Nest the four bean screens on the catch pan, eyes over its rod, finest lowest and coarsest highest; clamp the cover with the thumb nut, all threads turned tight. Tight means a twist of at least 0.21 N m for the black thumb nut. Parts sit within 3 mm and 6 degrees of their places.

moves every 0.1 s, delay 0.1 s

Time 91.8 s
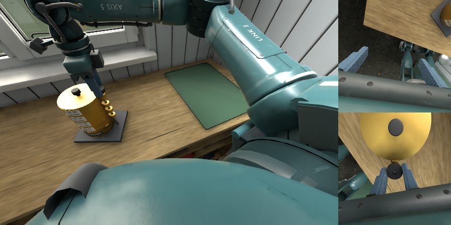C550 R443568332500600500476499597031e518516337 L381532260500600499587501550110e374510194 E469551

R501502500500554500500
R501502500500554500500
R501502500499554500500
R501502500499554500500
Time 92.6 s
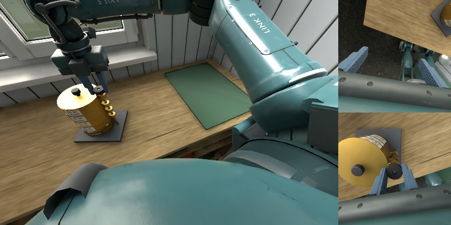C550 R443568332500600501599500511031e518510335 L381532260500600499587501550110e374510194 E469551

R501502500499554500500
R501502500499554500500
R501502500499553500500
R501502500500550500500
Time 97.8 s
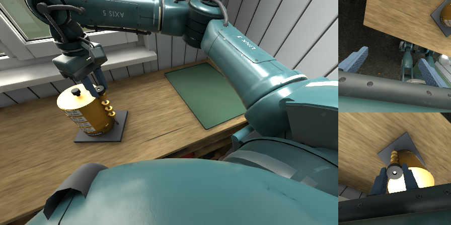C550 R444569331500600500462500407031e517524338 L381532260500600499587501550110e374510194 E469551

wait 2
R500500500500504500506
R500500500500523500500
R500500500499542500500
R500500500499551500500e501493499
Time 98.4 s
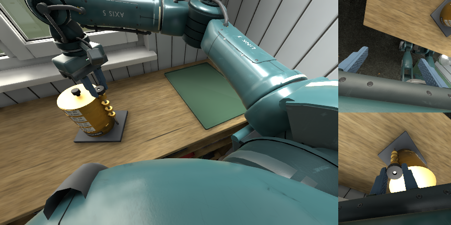C550 R444569331500600500450500414031e517523338 L381532260500600499587501550110e374510194 E469551

R500500500499553500500
R500500500499554500500
R500500500499554500500
R500500500500554500500
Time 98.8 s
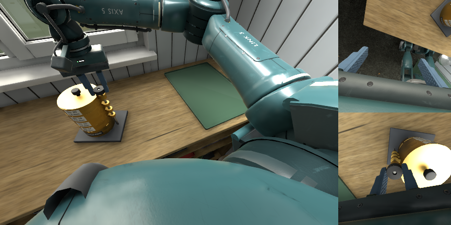C550 R444569331500600500403500474031e518521338 L381532260500600499587501550110e374510194 E469551

R500500500500553500500
R500500500500553501500
R501500500500554501500
R501500500499554500500
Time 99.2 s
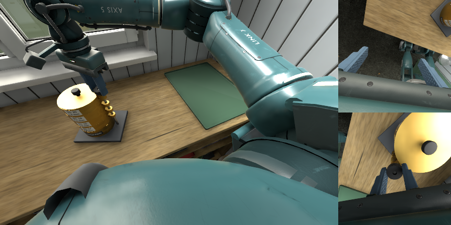C550 R443569331500600500414500551031e518519338 L381532260500600499587501550110e374510194 E469551

R501500500499554500500e501491498
R501501500500553500500
R501501500500553500500
R501501500500554500500
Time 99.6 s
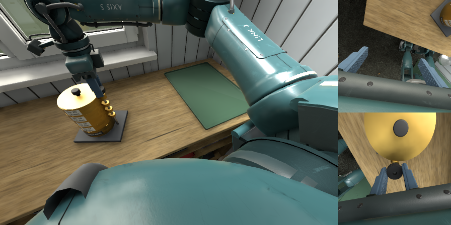C550 R443569332500600500476500597031e518516337 L381532260500600499587501550110e374510194 E469551

R501501500500554500500
R501501500499553500500
R501501500499554500500
R501501499499554500500
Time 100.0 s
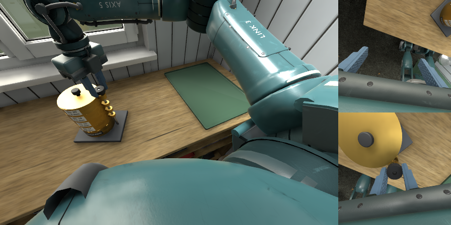C550 R443569332500600501553499585031e518514336 L381532260500600499587501550110e374510194 E469551

R501501499499553500500
R501501499499553500500
R501501499499554500500
R501501499499554500500e500489496
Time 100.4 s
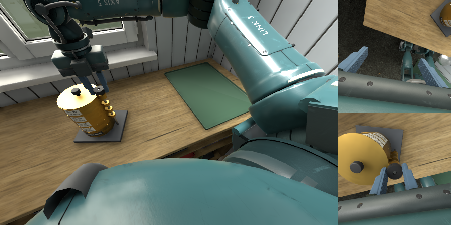C550 R443569332500600501598500522031e518511335 L381532260500600499587501550110e374510194 E469551

R501501499500553500500
R501501499500553500500
R501501499499553500500
R500501499499554500500
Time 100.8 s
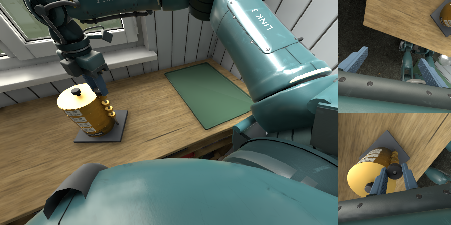C550 R444569332500600501584500445031e518507333 L381532260500600499587501550110e374510193 E469551

R500501499499550500500
R500501500500531500500
R500501500500511500500
hold
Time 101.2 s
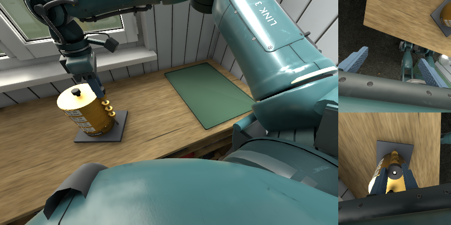C550 R444569332500600500532500405031e517504332 L381532260500600499587501550110e374510194 E469551

R500501500500500500500
R500501500500500500510
R500501500500500500508
hold
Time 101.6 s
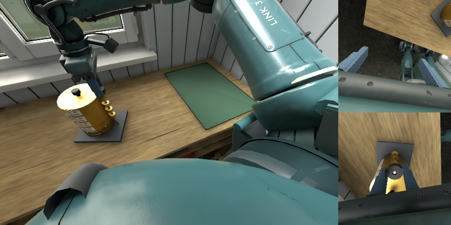C550 R444569331500600500530500405035e517503332 L381532260500600499587501550110e374510193 E469551

hold
R500499500500496500500
R500499500500478500500
R500500500500458500500
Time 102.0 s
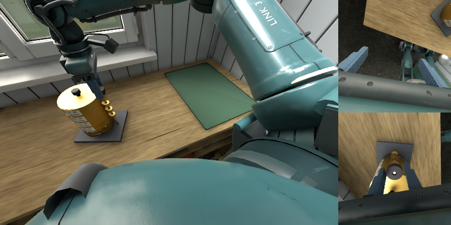C550 R444569331500600500532500405039e517504332 L381532260500600499587501550110e374510193 E469551

R500500500500449500500
R500500500500448500500
R500500500501447500500
R500500500501447500500
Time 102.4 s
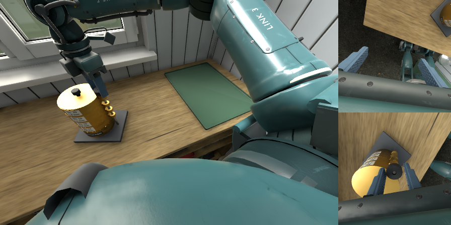C550 R444569331500600500585500447039e518508334 L381532260500600499587501550110e374510193 E469551

R500500500500448500500
R500500500500448500500
R500500501501447500500e500505502
R500501500501447500500
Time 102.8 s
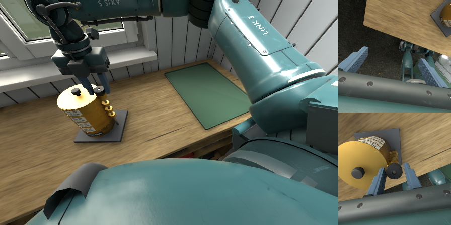C550 R444569332500600500598500522039e518511336 L381532260500600499587501550110e374510193 E469551

R500500500500447500500
R500500500500447499500
R500500500501447500500
R499500499501448500500
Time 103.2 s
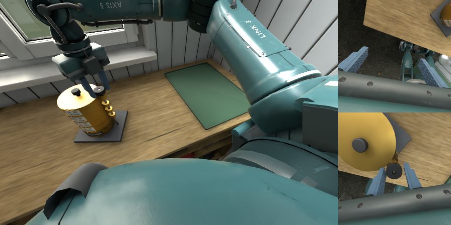C550 R444569332500600500553500585039e518514336 L381532260500600499587501550110e374510193 E469551

R500500500500448500500
R500500500500447500500
R500500500500447500500
R500500500500447500500e498502500
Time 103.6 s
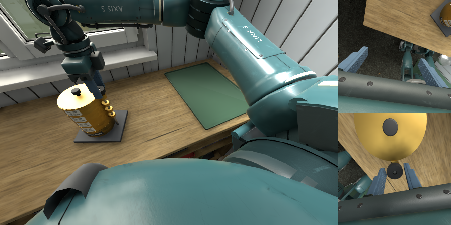C550 R444569332500600500487500599039e518517337 L381532260500600499587501550110e374510193 E469551

R500500500501447500500
R500500500501448500500
R500500500500448500500
R500500500500447500500
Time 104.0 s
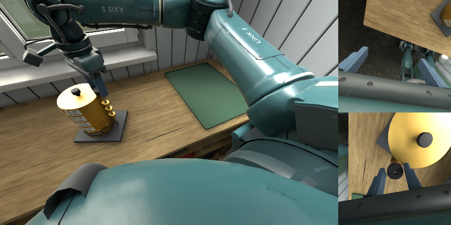C550 R444569331499600500415499553039e518519338 L381532260500600499587501550110e374510194 E469551

R500500500501447500500
R500500500501447500500
R500500500500447499500
R500501500500447499500
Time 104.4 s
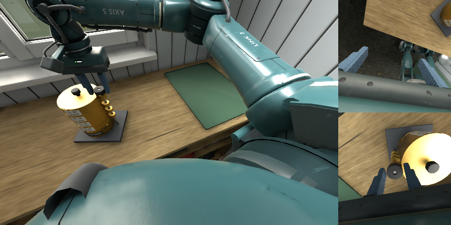C550 R444569331499600500403499477039e518521338 L381532260500600499587501550110e374510194 E469551

R500500500501447500500
R500500500501451500500
R500500500500469500500
hold
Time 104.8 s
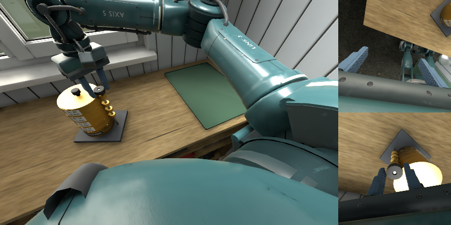C550 R444569331500600500446500416039e517523338 L381532260500600499587501550110e374510194 E469551

hold
R500500500500500500496
hold
R500500500500500500496
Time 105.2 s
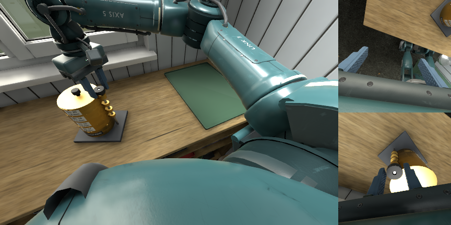C550 R444569331500600500454500411036e517524338 L381532260500600499587501550110e374510194 E469551

hold
R500500500500500500496
hold
R500500500500504500496
R500500500500522500500e500494499
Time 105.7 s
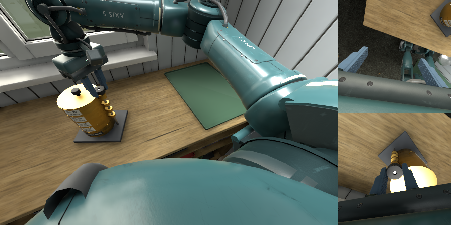C550 R444569331500600500454500411031e517524338 L381532260500600499587501550110e374510194 E469551

R500500500500542500500
R500500500500551500500
R500500500500553500500
R500500500499553500500
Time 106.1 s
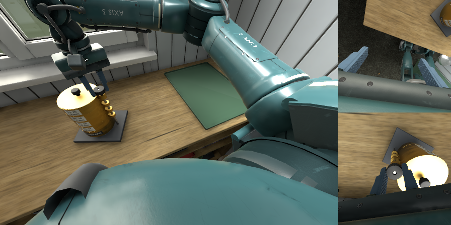C550 R444569331500600500417500445031e518522338 L381532260500600499587501550110e374510194 E469551

R500500500499553500500
R500500500499553500500
R500500500500553500500
R500500500500552500500
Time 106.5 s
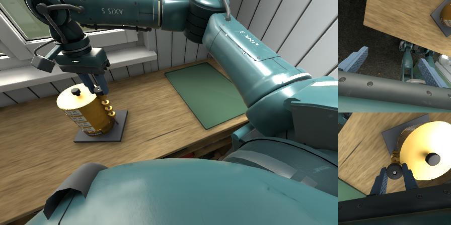C550 R443569331500600500401500511031e518520338 L381532260500600499587501550110e374510194 E469551

R501500500500553500500
R501500500500553500500
R501500500500553501500e502492499
R501500500500553501500
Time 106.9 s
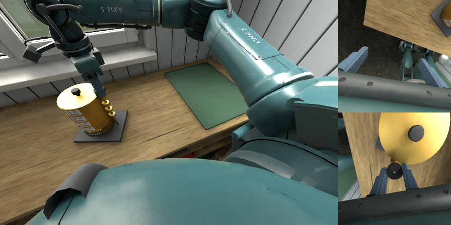C550 R443569331500600500437500578031e518518337 L381532260500600499587501550110e374510194 E469551

R501500500500553500500
R501500500499553500500
R501500500499553500500
R501500500499553500500
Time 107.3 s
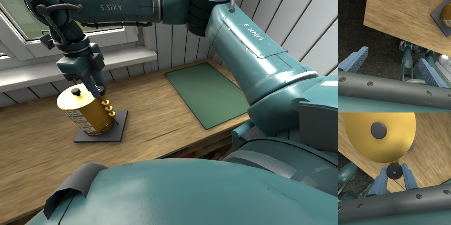C550 R443569332500600501521499598031e518516337 L381532260500600499587501550110e374510194 E469551

R501500500499553500500
R501501500499553500500e500490497
R501501500499553500500
R501501500499553500500
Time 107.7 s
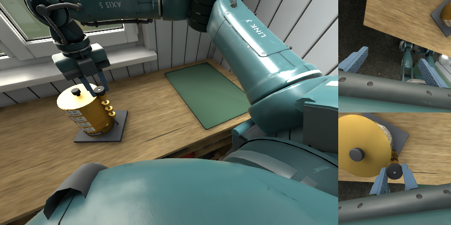C550 R443569332500600501584500555031e518513336 L381532260500600499587501550110e374510193 E469551

R501501500499553500500
R501501500499553500500
R501501500500553500500
R501501500500553500500
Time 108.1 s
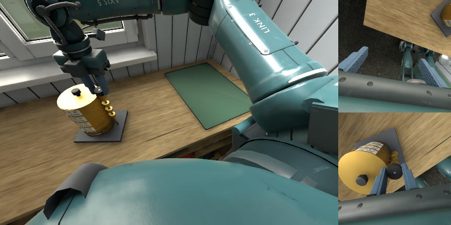C550 R444569332500600500598500479031e518509335 L381532260500600499587501550110e374510194 E469551

R501501500500553500500
R501501500499553500500
R500501500499549500500
R500501500500531500500
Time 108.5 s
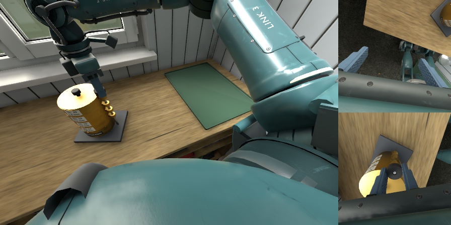C550 R444569332500600500554500416031e518506333 L381532260500600499587501550110e374510194 E469551

hold
hold
R501501500500500500500
hold
R500501500500500500510
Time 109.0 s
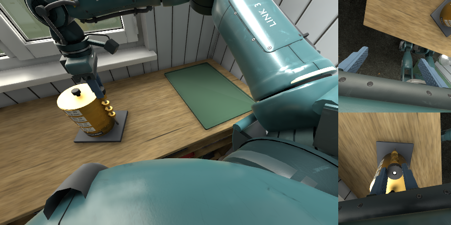C550 R444569332500600500529500404031e518504332 L381532260500600499587501550110e374510194 E469551

R500501500500500500508
hold
hold
R500499500500496500500
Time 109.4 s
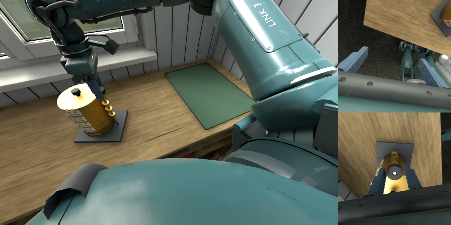C550 R444570331500600500529500404039e518505332 L381532260500600499587501550110e374510193 E469551

R500499500500478500500
R500500500500458500500
R500500500500449500500
R500500500501447500500
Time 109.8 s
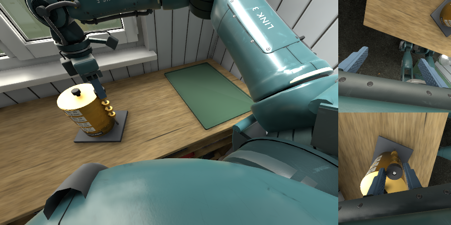C550 R444569331500600500565500424039e518506333 L381532260500600499587501550110e374510193 E469551

R500500500501447500500e500505502
R500500500501447500500
R500500500500448500500
R500500500500448499500
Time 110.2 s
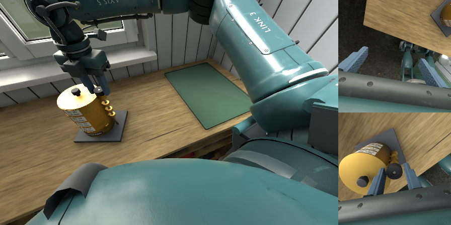C550 R444569331500600501600500492039e518509335 L381532260500600499587501550110e374510194 E469551

R500500500501447500500
R500500500501447500500
R500500500500447500500
R500500500500448500500
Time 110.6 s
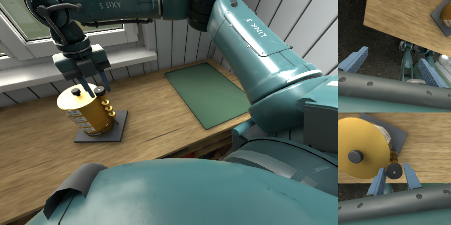C550 R444569332500600501576499565039e518513336 L381532260500600499587501550110e374510194 E469551

R500500500500448500500
R500500500500447500500
R500501500501447500500e500503501
R499500500501447500500
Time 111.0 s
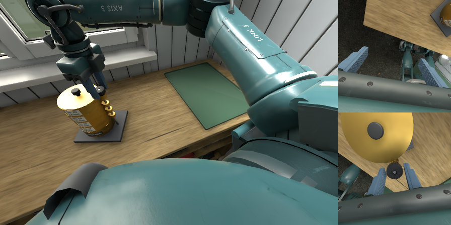C550 R444569331500600500508500600039e518517337 L381532260500600499587501550110e374510194 E469551

R500500500500447500500
R500500500500448500500
R500500500501448500500
R500500500501447500500
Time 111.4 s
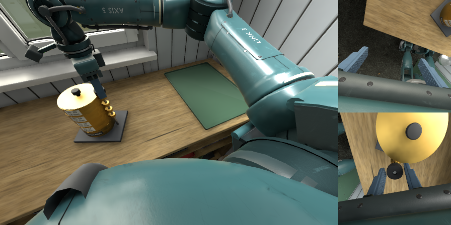C550 R444569331499600500435499576039e518519338 L381532260500600499587501550110e374510193 E469551

R500500500500447500500
R500500500500447499500
R500500500500447499500
R500500500500447500500
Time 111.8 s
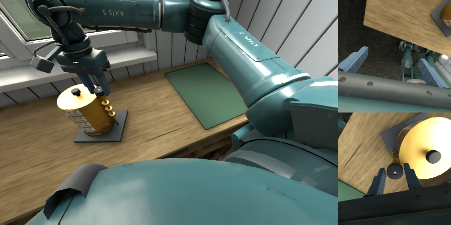C550 R444569331500600500400500508039e518521338 L381532260500600499587501550110e374510193 E469551

R500500500501448500500
R500500500501448500500e500500500
R500500499500447500500
R500500500500451500500
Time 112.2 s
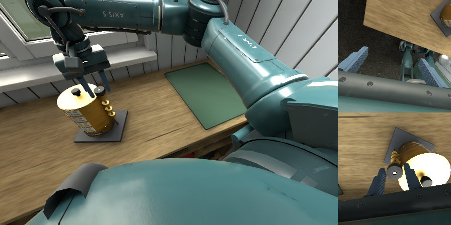C550 R444570331500600500424500435039e517523338 L381532260500600499587501550110e374510193 E469551

R500500500500469500500
hold
R500500500500498500500
R500500500500500500496
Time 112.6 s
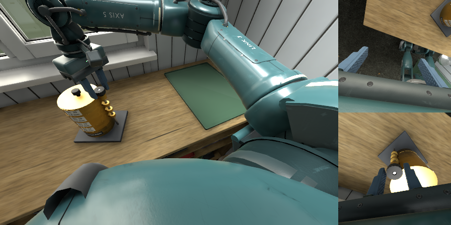C550 R444569331500600500453500412039e517524338 L381532260500600499587501550110e374510193 E469551

hold
hold
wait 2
R500500500500500500496
R500500500500500500496
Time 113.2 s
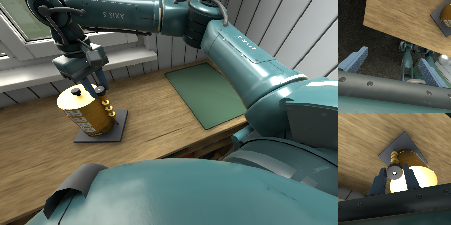C550 R444569331500600500453500412033e517524338 L381532260500600499587501550110e374510193 E469551

R500500500500500500496
R500500500500500500496
hold
R500500500500504500496
R500500500500522500500
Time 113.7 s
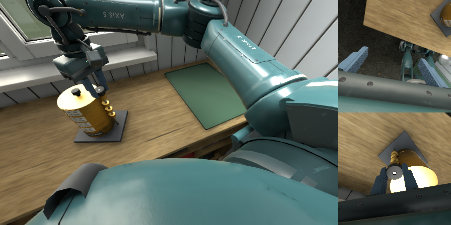C550 R444569331500600500452500412031e517524338 L381532260500600499587501550110e374510193 E469551

R500500500500541500500
R500500500500550500500
R500500500499553500500
R500500500499553500500
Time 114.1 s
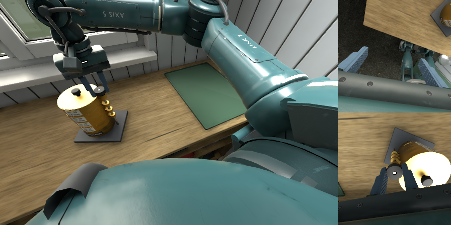C550 R444569331500600500411500454031e517523338 L381532260500600499587501550110e374510193 E469551

R500500500500553500500
R500501500500552500500e502493499
R500501500500553500500
R500501500500553500500
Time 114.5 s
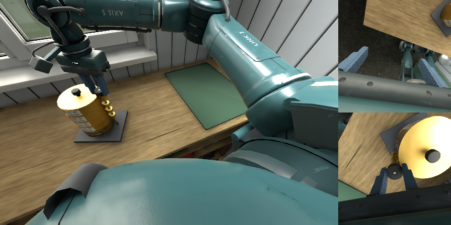C550 R443570331500600500405500530031e518521338 L381532260500600499587501550110e374510193 E469551

R501501500500552501500
R501501500499553501500
R501501500499553500500
R501501500500553500500
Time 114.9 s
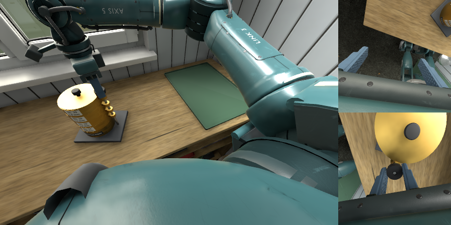C550 R443570331499600500454499589031e518519338 L381532260500600499587501550110e374510193 E469551

R501501500500552500500
R501501500499553500500
R501501500499553500500e500491497
R501501500499553500500
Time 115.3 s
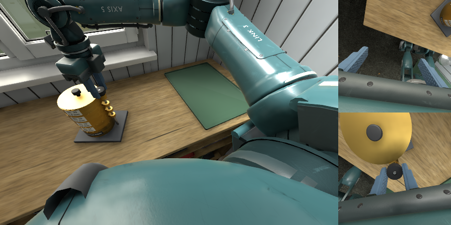C550 R443570332499600501530499595031e518517337 L381532260500600499587501550110e374510193 E469551

R501501500499552500500
R501501499499552500500
R501501499499553500500
R501501499499553500500
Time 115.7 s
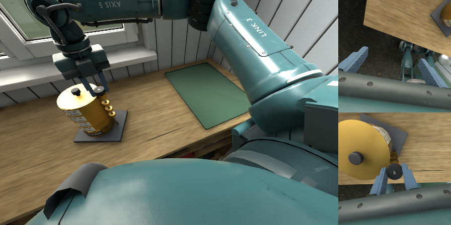C550 R443569332500600501588500547031e518513336 L381532260500600499587501550110e374510194 E469551

R501501499499553500500
R501501499499553500500
R501501499499553500500
R501501499499552500500
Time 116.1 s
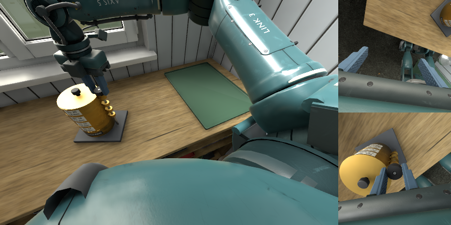C550 R444569332500600501595500470031e518510335 L381532260500600499587501550110e374510194 E469551

R500501499499552500500
R500501499499553500500e499489495
R500501499499550500500
R500501500500531500500
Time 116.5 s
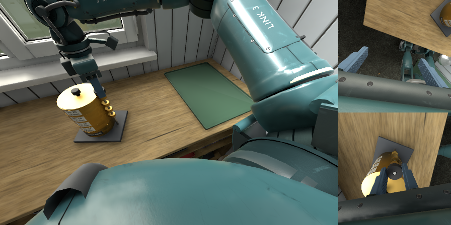C550 R443570332500600500547500412031e518506333 L381532260499600499587501550110e374510194 E469551

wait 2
R500501500500500500500
hold
R500501500500500500510
R500501500500499500508
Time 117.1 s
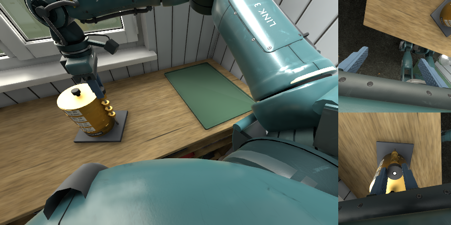C550 R444570332500600500530500404031e517504332 L381532260500600499587501550110e374510194 E469551

hold
hold
R500499500500496500500
R500499500500478500500
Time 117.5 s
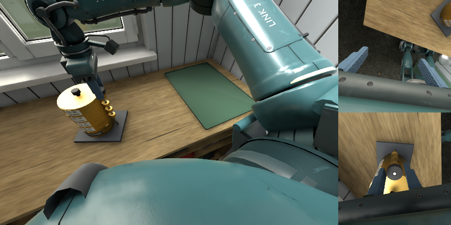C550 R444570331500600500530500405039e517505332 L381532260500600499587501550110e374510194 E469551

R500500500500459500500
R500500500500450500500
R500500500500448500500
R500500500501447500500
